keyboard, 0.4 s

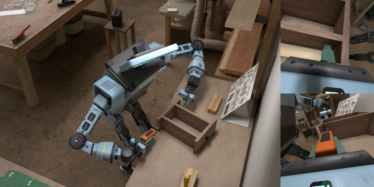R -16 1422 1132, 66 7 75, 75 -1 -66, 42. L 220 1439 1393, -46 71 -54, -75 1 66, 0. Base. Camera 2312, -3 68 73, 100 5 0

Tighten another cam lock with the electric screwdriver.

R> d5 f1 w6 x10 L> a2 s2
